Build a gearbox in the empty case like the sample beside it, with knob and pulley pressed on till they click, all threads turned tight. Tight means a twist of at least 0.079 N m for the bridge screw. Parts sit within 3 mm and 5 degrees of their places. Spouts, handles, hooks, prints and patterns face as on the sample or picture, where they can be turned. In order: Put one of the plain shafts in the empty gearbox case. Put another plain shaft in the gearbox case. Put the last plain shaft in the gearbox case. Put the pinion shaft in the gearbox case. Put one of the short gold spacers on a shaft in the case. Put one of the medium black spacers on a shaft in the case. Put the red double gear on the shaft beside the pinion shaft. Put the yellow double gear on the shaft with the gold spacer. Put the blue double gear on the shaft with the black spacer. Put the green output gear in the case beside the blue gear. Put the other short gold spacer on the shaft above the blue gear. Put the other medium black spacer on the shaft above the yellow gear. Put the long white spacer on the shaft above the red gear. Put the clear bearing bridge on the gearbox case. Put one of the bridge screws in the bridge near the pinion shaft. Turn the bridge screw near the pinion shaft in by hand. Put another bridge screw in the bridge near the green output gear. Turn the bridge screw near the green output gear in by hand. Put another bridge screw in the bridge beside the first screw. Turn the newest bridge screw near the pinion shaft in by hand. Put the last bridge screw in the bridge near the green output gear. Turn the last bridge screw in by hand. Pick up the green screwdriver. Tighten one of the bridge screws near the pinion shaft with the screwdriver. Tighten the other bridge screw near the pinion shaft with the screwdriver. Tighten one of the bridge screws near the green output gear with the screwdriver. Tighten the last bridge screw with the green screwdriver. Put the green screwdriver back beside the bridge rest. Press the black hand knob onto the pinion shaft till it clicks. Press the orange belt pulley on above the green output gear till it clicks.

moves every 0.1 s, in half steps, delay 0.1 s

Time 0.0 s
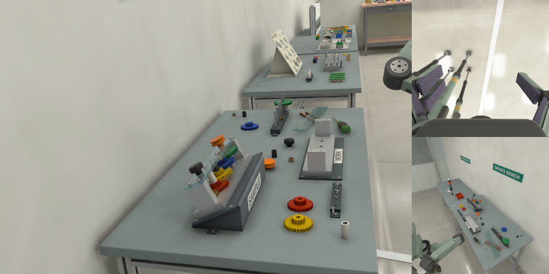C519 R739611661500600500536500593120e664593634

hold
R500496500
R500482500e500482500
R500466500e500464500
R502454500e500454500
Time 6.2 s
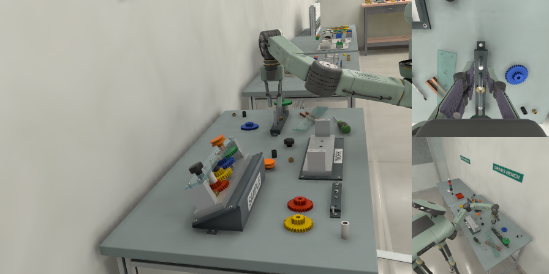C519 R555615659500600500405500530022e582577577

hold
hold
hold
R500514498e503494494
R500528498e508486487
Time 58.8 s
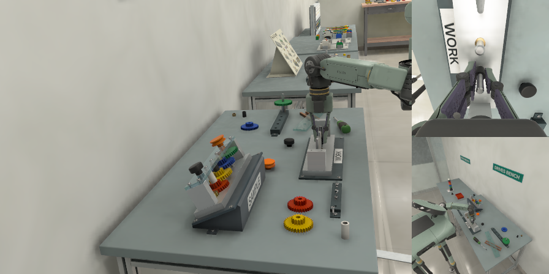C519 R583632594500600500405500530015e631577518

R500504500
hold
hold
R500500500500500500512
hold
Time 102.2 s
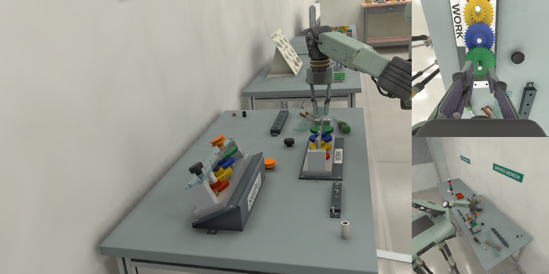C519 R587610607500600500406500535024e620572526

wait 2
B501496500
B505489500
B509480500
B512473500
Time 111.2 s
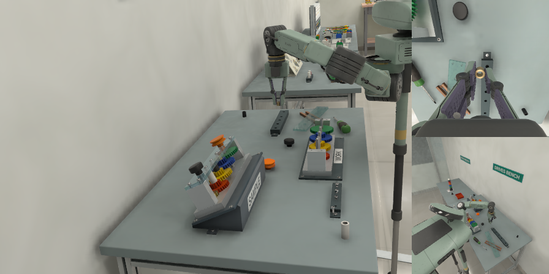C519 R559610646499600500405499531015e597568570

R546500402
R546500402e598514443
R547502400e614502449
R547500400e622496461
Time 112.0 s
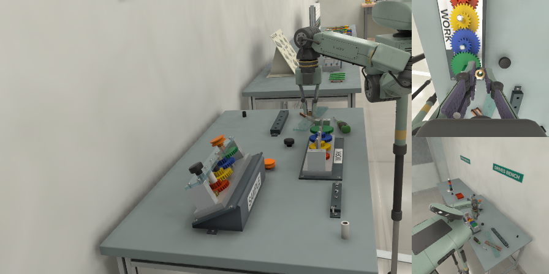C519 R579610604499600500405499531015e643573548

R524524449e570492505
R509532481e532496503
R501522496e508500501
hold
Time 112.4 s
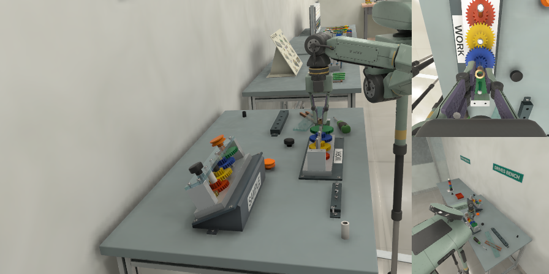C519 R583615594500600500405500531015e658573548

R500500500
hold
R500502500
R500506502
R500512502
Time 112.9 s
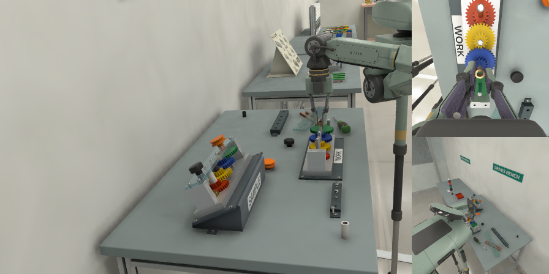C519 R583616594500600500405500531015e659574548

R498514500
R498512500
R500516500
R502524500
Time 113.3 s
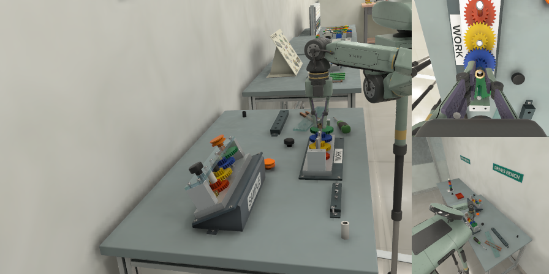C519 R583618594500600500405500531015e659575548

R500524500
R500518500
R500510500
R500504500
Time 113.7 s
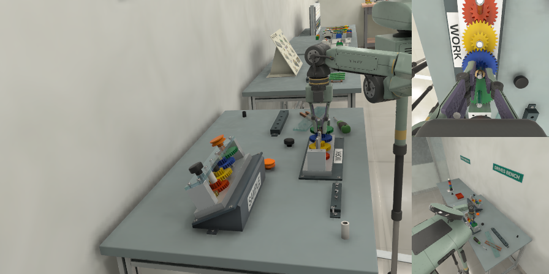C519 R583623594500600500405500531015e659577547

hold
hold
R500502500500500500512
hold
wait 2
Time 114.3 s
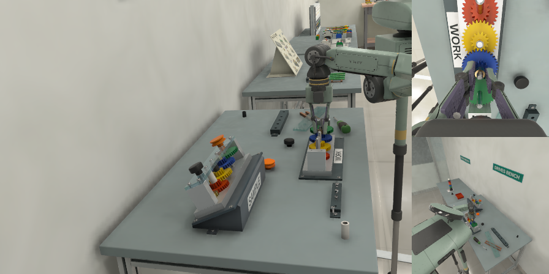C519 R583623594500600500405500531021e659577547

hold
hold
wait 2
R500480500500500500503
R500460502
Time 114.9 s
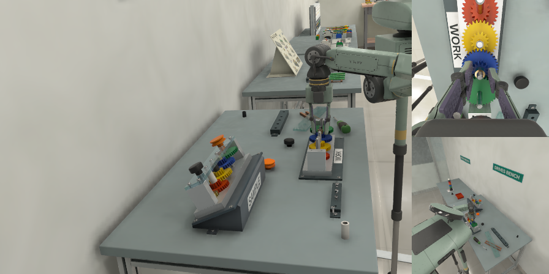C519 R583623594500600500405500531028e659577547

R494444515
R487442532
R474460561e446450518
R464484585e415468515
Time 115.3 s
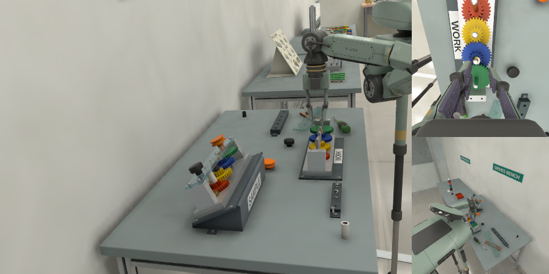C519 R581611599500600500405500530031e655571549

R460498595e395486513
R458500599e391486521
R460500597e388496527
R459500601e389494537
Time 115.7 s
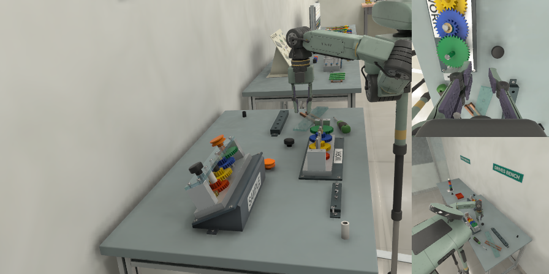C519 R572610620500600499405500531031e634565553

R460502597e394498544
R460500597e394502552
R460500597e401500559
R458500597e402510565
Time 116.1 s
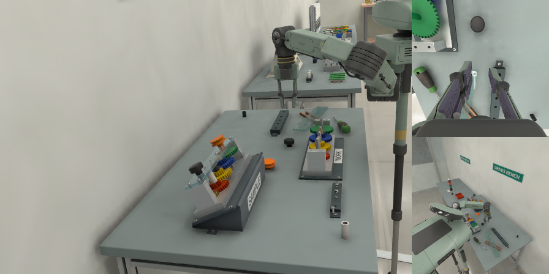C519 R564610642500600499405501531031e610565563

R458502597e410510570
R458502599
R460500599
R460498599e427514586
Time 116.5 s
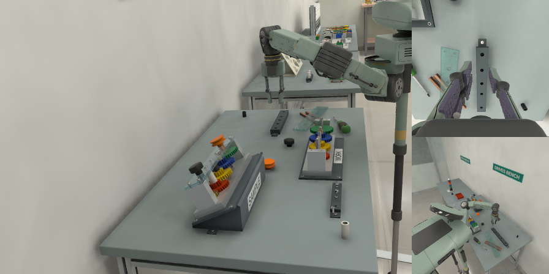C519 R555611663501600499405501530031e590565579

R458500599e429524588
R458502599
R458500599
R458500597
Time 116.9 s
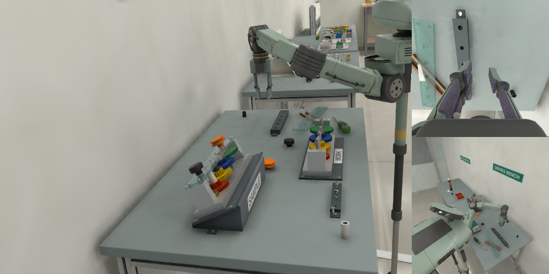C519 R546610685501600499405501530031e576567599

R458502597
R458504599
R458512597
R459526593
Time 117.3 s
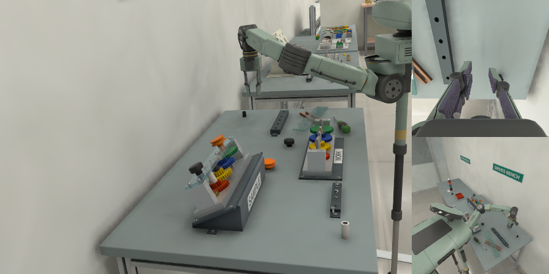C519 R537611706501600499405501530031e569567621

R463542577
R469554566
R476564551
R481568540
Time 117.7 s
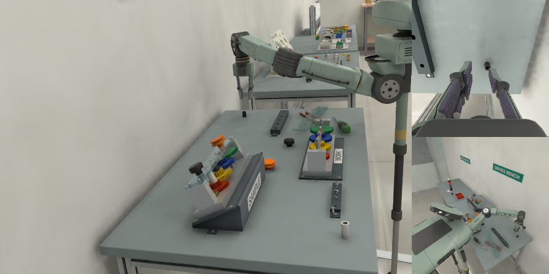C519 R531621723501600499405501530031e566573640

R484558524
R490544513
R495522505
hold
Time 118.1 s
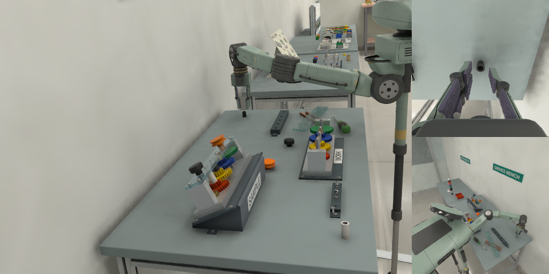C519 R528632728500600500405501531031e565579646

R500500500
hold
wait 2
R500514500
R500530498
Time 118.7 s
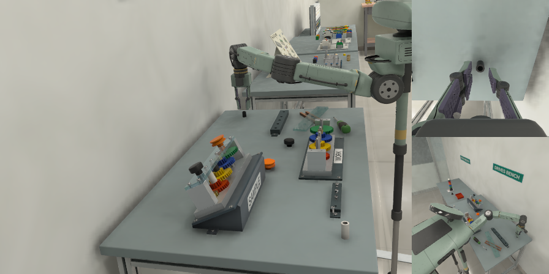C519 R528632728500600500405500531031e565580646

R498536498
R498532498
R500520500
hold
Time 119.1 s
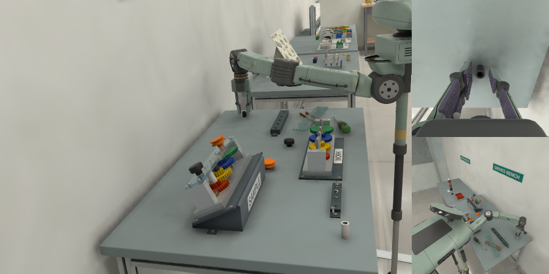C519 R528639728500600500405500531031e564583645

hold
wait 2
R500500500500500500478
hold
hold
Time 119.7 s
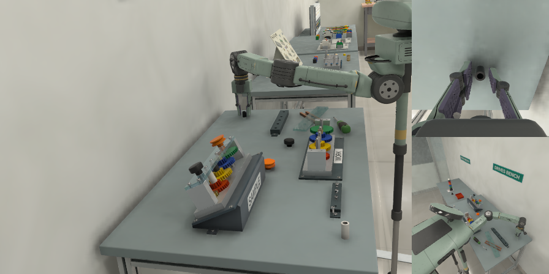C519 R528640728500600500405500531030e564583645

hold
hold
hold
hold
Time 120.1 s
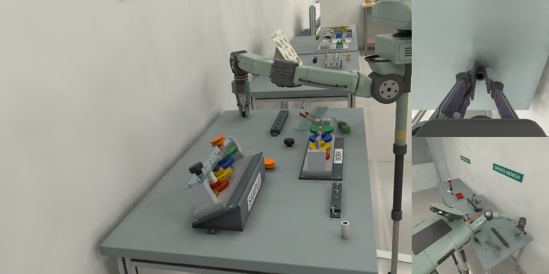C519 R528640728500600500405500531016e564583645

hold
hold
hold
R500488500
R500474500
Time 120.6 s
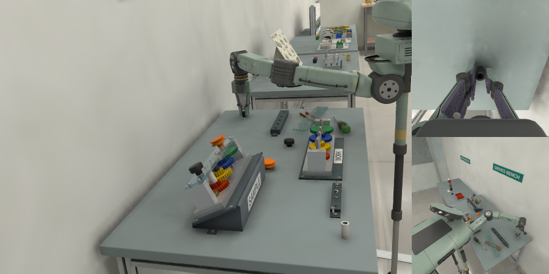C519 R528639728500600500405500530015e564583645

R500462500
R500456500
R500460500
R500472500
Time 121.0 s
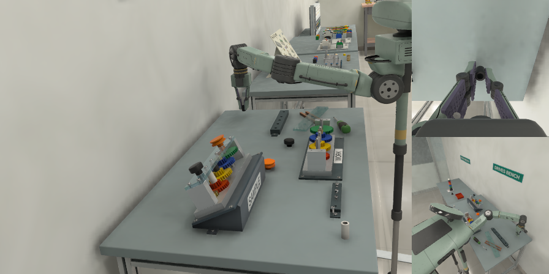C519 R528631728500600500405500530015e565580645

R500486500
R500496500
hold
hold
B499502500
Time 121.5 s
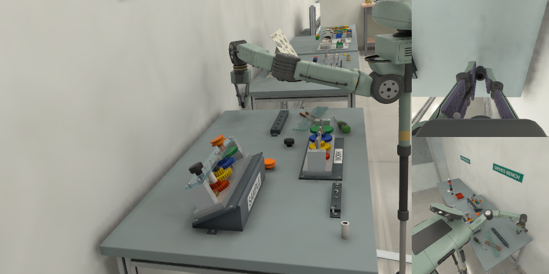C519 R528628728500600500405500531015e565578646

B497506500
B493513500
B489520501
B486526501
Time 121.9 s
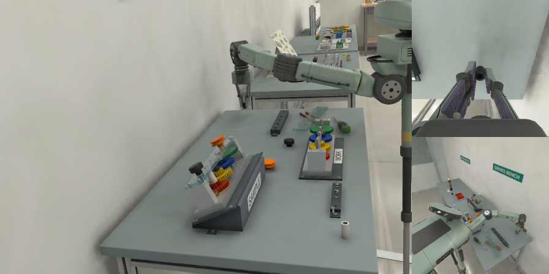C519 R530629724500600500405500531015e567578644

B484530501
B482534501
B480538501
B479540501
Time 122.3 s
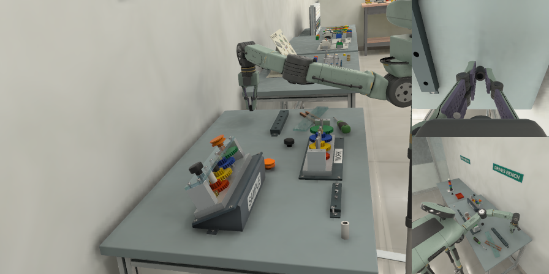C519 R537629709500600500405500530015e573578630

B479540501
B479540501
B479538500
B481536500
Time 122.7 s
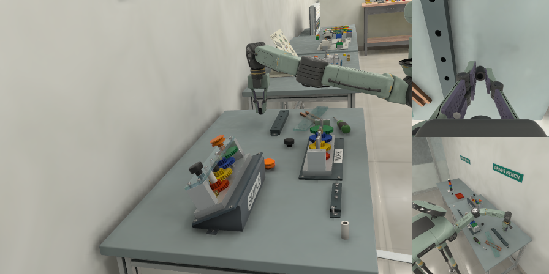C519 R545628691500600500405500530015e582578612

B483532501
B486527501
B488522501
B491516500
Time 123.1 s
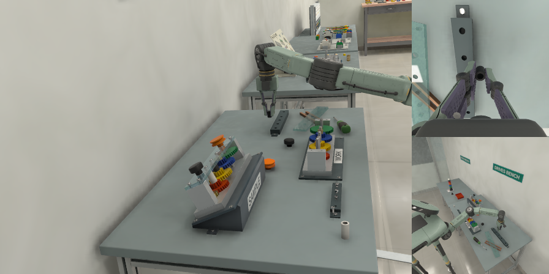C519 R552628677500600500405500530015e589578597

B495509500
hold
hold
hold
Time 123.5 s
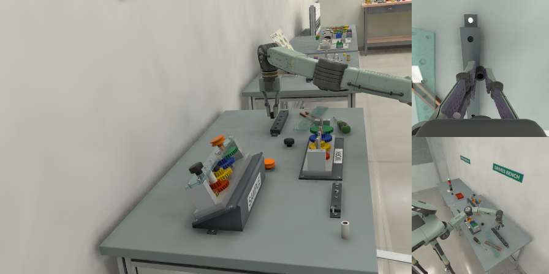C519 R554628674500600500405500530015e592578592

hold
hold
hold
R501482494
R504462487
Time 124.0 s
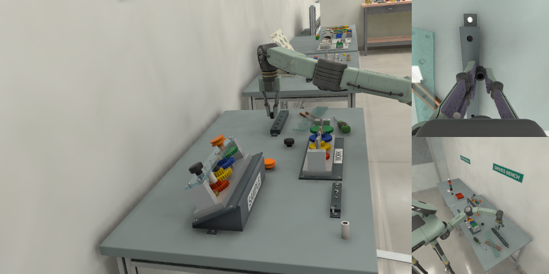C519 R554628674500600500405500530015e592578593

R509442473
R511434459
R516436442
R520448428
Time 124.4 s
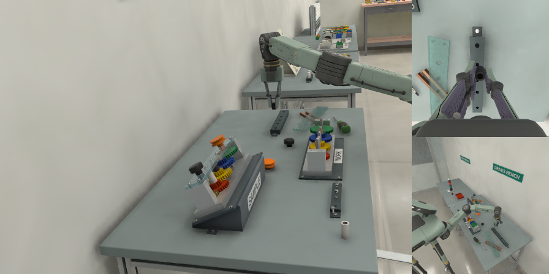C519 R556616667500600500405499530015e593572588

R523462415
R526478405
R528490397
R528498395
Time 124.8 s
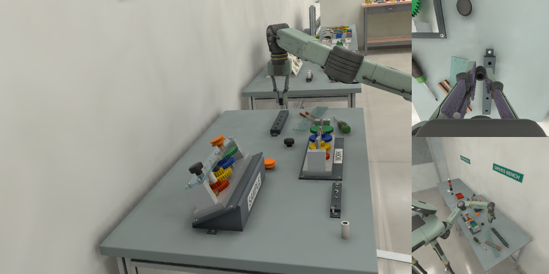C519 R561608648499600500405499530015e596567569

R530500398
R530502398
R528502395
R528502393
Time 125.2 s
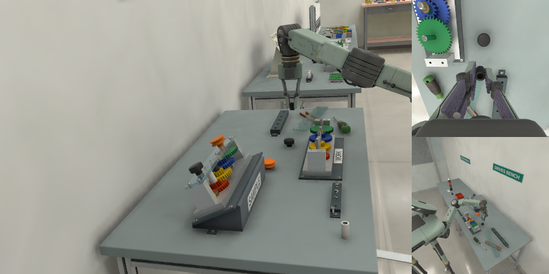C519 R567608625499600500405499530015e602566547

R530500398498502498500
R530500398
R528502393
R528502397
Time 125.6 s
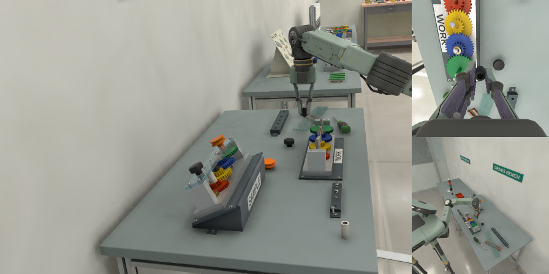C519 R574608603499600500405499531015e613568527

R527506403
R525514415
R515526446
R506532479
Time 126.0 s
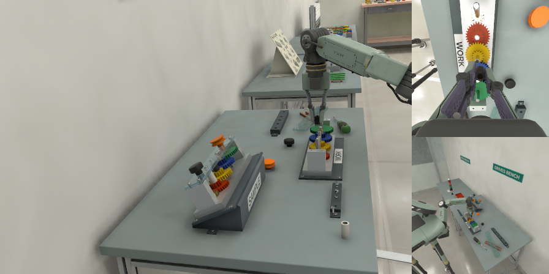C519 R579610583500600500405500530015e627573512

R499522496
hold
hold
hold
R500508502
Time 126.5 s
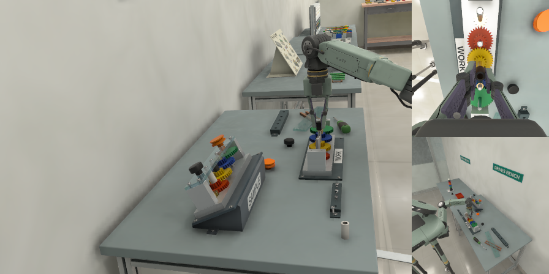C519 R579614582500600500405500531015e628576510

R502516502
R502518500
R500516500
R500526500
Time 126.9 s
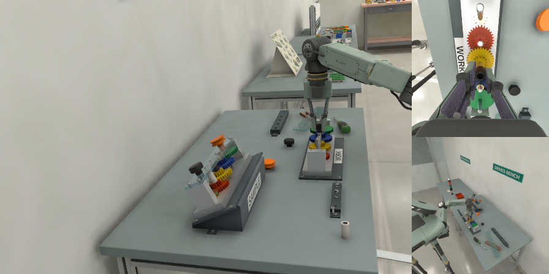C519 R580616582500600500405500531015e628577509

R500536500
R500536500
R500528500
R500516500
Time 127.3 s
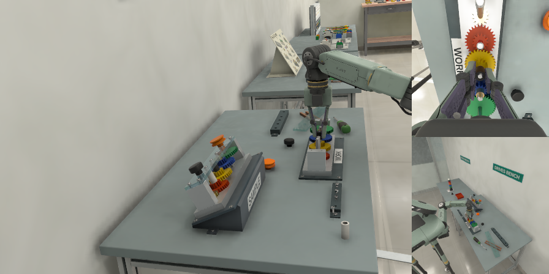C519 R579623582500600500405500531015e628580508

hold
hold
R500500500
hold
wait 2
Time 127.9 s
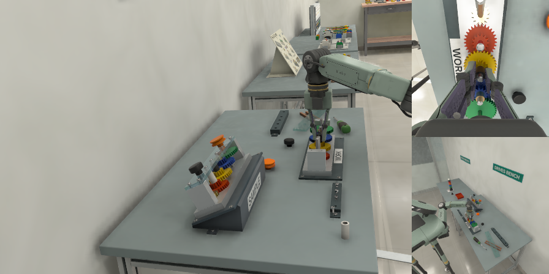C519 R580625582500600500405500531015e628581508

R500500500500500500512
hold
hold
hold
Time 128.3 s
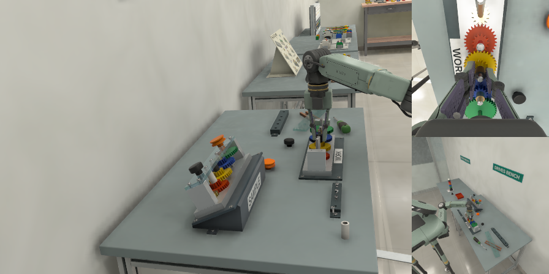C519 R580625582500600500405500531022e628581508

hold
hold
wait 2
R500482500
R498462500500500500503
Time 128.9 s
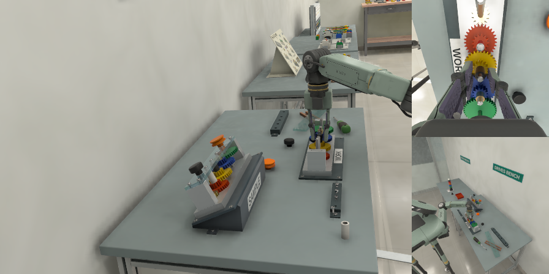C519 R580625582500600500405500531027e628581508

R499442492
R498434477
R493452446e545460487
R488478417e561472474
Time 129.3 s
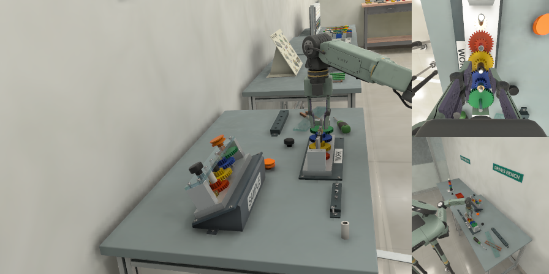C519 R579612579500600500405500531030e629576509

R487494400
R488500394e558504469
R486502394500500500500e561490476
R488500394e552496480
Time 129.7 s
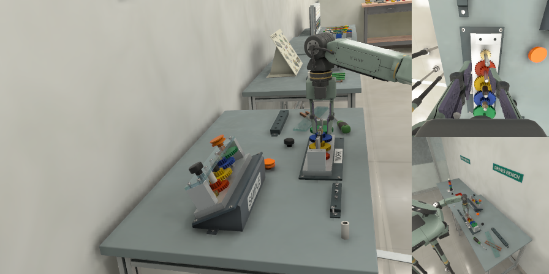C519 R576611557500600500405500531030e642574503

R488500394
R485502396
R486500394e532496491
R487500396e531480497
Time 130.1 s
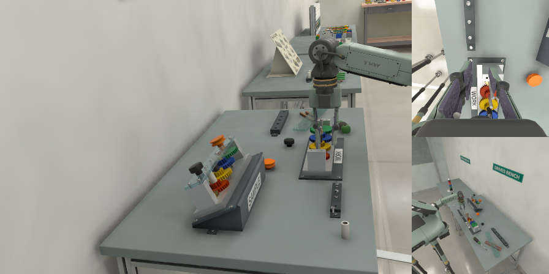C519 R573611534500600501405500531030e651575499

R488500394e525490496
R486500394
R486500394
R487500398
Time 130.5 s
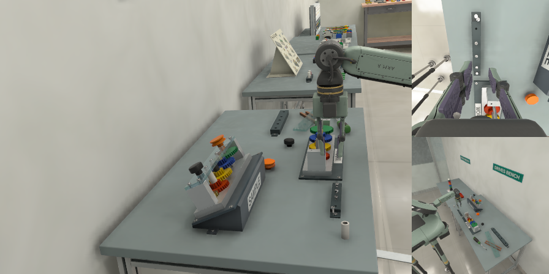C519 R570611511500600501405500531030e656574498

R485500396
R485502398
R485506398
R485512398
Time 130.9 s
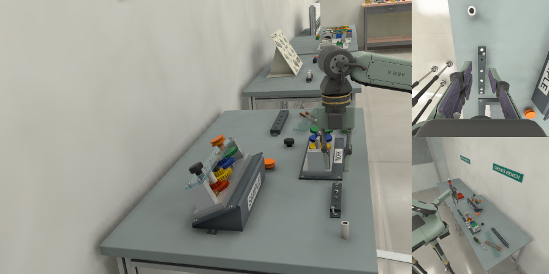C519 R567611488500600501405500531030e654576498

R486530406
R487546423
R490558439
R492564454
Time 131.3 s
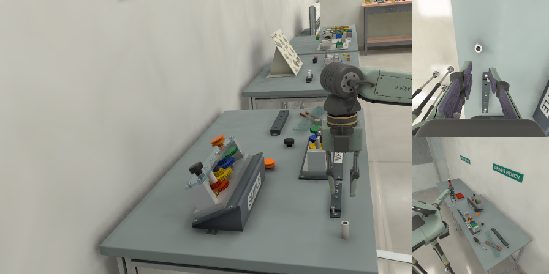C519 R565618469500600501405500531030e648579499

R493558470
R495542483
R499520494
R500506500
